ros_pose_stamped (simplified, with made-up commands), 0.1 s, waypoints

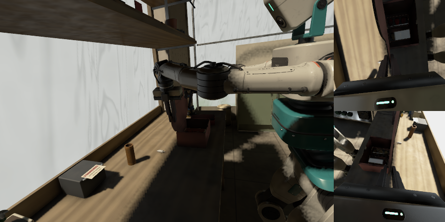R 572 -292 155, 1 73 -68, 100 -2 0, 17. L 578 0 170, 0 -24 -97, -100 2 0, 10. Base. Camera 322 735 438, 35 -90 -28, -94 -33 -10
right_pose: {position: {x: 0.5722, y: -0.2915, z: 0.1546}, orientation: {x: -0.654, y: -0.643, z: -0.284, w: 0.281}}
right_gripper: {position: 0.0173}
left_pose: {position: {x: 0.5776, y: 0.0002, z: 0.1702}, orientation: {x: 0.696, y: -0.708, z: 0.087, w: 0.086}}
left_gripper: {position: 0.0101}
base: {forward: 0.0000, left: 0.0000, turn_left: 0.000}

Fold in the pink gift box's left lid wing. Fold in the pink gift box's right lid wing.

right_pose: {position: {x: 0.5720, y: -0.2918, z: 0.1552}, orientation: {x: -0.655, y: -0.643, z: -0.283, w: 0.279}}
right_gripper: {position: 0.0113}
left_pose: {position: {x: 0.5777, y: 0.0006, z: 0.1705}, orientation: {x: 0.700, y: -0.703, z: 0.084, w: 0.087}}
left_gripper: {position: 0.0071}
base: {forward: 0.0000, left: -0.0001, turn_left: 0.000}
